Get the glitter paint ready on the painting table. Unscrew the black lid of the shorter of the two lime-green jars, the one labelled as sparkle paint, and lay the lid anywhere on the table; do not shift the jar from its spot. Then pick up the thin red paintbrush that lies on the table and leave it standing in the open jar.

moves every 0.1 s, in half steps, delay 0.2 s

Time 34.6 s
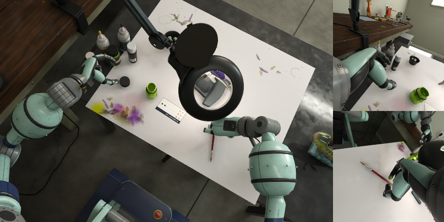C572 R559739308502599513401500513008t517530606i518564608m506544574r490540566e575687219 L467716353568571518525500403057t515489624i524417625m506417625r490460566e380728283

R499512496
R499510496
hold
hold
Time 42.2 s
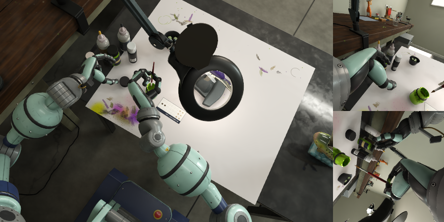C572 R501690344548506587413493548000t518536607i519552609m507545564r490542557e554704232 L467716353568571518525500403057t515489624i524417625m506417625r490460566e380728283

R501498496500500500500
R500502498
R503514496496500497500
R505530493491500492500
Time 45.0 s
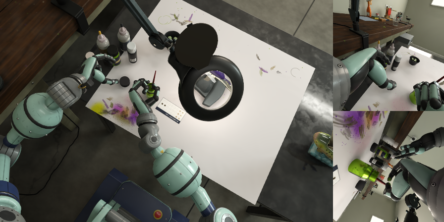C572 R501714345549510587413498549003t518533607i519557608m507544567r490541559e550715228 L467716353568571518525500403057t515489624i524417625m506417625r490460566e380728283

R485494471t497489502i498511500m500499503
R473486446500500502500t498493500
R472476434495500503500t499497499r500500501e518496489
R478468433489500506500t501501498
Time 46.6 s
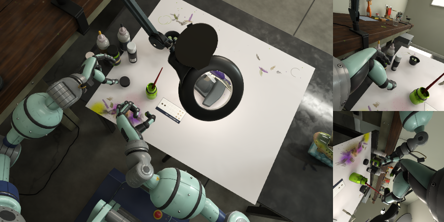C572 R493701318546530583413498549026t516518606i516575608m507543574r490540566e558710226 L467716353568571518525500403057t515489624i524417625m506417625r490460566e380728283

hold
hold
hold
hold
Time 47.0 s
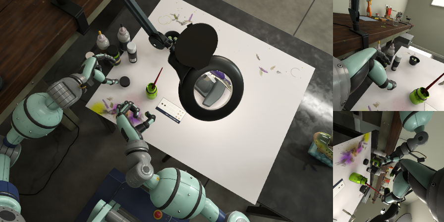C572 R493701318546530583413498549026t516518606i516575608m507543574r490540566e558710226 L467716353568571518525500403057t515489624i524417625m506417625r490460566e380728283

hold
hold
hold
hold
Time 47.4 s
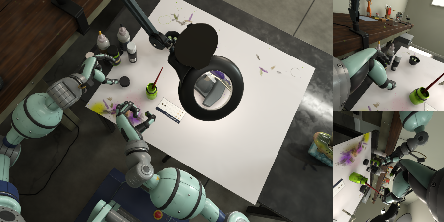C572 R493701318546530583413498549026t516518606i516575608m507543574r490540566e558710226 L467716353568571518525500403057t515489624i524417625m506417625r490460566e380728283

hold
hold
hold
hold
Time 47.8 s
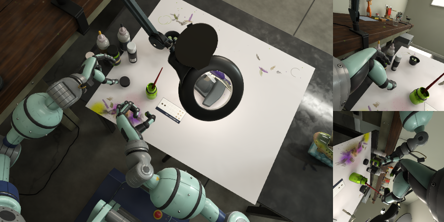C572 R493701318546530583413498549026t516518606i516575608m507543574r490540566e558710226 L467716353568571518525500403057t515489624i524417625m506417625r490460566e380728283

done
